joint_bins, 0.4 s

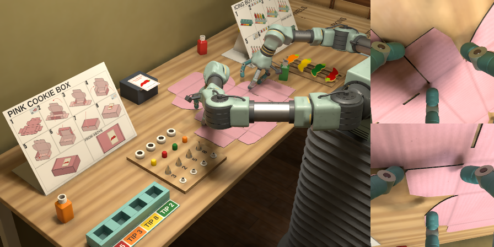R joints 76 24 -77 80 -136 90 141, 634 -84 28, 28 20 -94, 34 89 30, 73, tips 0 -45 146, 39 22 147, -39 22 147. L joints 83 46 -91 96 -128 79 37, 595 234 27, 32 -13 -94, 94 14 30, 73, tips 0 45 147, 38 -22 146, -39 -22 147. Torso joints 309. Base. Camera -493 1375 1123, 59 -56 -59, -68 -73 1

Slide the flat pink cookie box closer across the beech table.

124 145 127 173 118 137 152 133 128 128 128 128 128 128 128 128 128 132 141 120 168 116 131 156 134 128 128 128 128 127 128 128 128 128 127 128 128 128
